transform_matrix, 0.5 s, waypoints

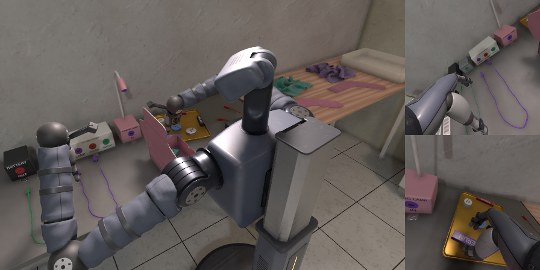R 601 -6 867, 11 18 -98, 83 -55 0, 44, tips 15 17 124, 24 76 126, 6 76 125, -10 40 66, -22 39 60. L 414 449 1004, 0 0 -100, -100 0 0, 96, tips 15 12 123, 23 -106 124, 6 -106 125, -10 -40 66, -21 -39 60. Base. Camera -367 470 1588, 66 -47 -58, -59 -81 -2
right matrix: 0.542 0.833 0.113 0.601 0.814 -0.553 0.178 -0.006 0.211 -0.005 -0.978 0.867; gripper: 0.044; thumb: 0.015 0.017 0.124; index: 0.024 0.076 0.126; middle: 0.006 0.076 0.125; ring: -0.010 0.040 0.066; little: -0.022 0.039 0.060
left matrix: 0.000 -1.000 0.000 0.414 -1.000 0.000 -0.001 0.449 0.001 0.000 -1.000 1.004; gripper: 0.096; thumb: 0.015 0.012 0.123; index: 0.023 -0.106 0.124; middle: 0.006 -0.106 0.125; ring: -0.010 -0.040 0.066; little: -0.021 -0.039 0.060
base: 0.000 0.000 0.000

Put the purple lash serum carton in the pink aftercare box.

right matrix: 0.541 0.833 0.111 0.601 0.816 -0.553 0.170 -0.006 0.203 -0.002 -0.979 0.847; gripper: 0.038; thumb: 0.015 0.020 0.124; index: 0.024 0.074 0.126; middle: 0.006 0.075 0.125; ring: -0.010 0.040 0.067; little: -0.021 0.039 0.059
left matrix: 0.000 -1.000 0.000 0.414 -1.000 0.000 0.000 0.448 0.000 0.000 -1.000 1.004; little: -0.022 -0.039 0.059
